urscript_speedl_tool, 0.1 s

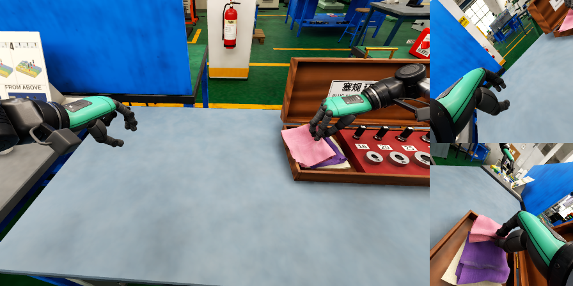R 292 364 404, -29 96 2, -96 -29 6, 0, tips 14 35 126, 24 49 125, 7 52 126, -10 43 56, -22 42 51. L -215 290 332, 13 94 32, -38 34 -86, 29, tips 15 -25 124, 24 -69 125, 6 -69 125, -10 -41 66, -22 -40 59. Base. Head 4 36. Camera 443, -1 70 72, 100 1 0

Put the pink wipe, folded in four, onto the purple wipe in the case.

speedl(in_tool([0.002, -0.063, 0.004, -0.07, -0.04, -0.01]), a=5) # right
rq_move(255) # right
set_thumb([0.000, 0.000, 0.000]) # right
set_index([0.000, 0.000, 0.000]) # right
set_middle([0.000, 0.000, 0.000]) # right
set_ring([0.000, 0.000, 0.000]) # right
set_little([0.000, 0.000, 0.000]) # right
speedl(in_tool([0.000, 0.000, 0.000, 0.00, 0.00, 0.00]), a=5) # left
rq_move(178) # left
set_thumb([0.000, 0.000, 0.000]) # left
set_index([0.000, 0.000, 0.000]) # left
set_middle([0.000, 0.000, 0.000]) # left
set_ring([0.000, 0.000, 0.000]) # left
set_little([0.000, 0.000, 0.000]) # left
set_base([0.000, 0.000, 0.00])
set_head([0.00, 0.00])
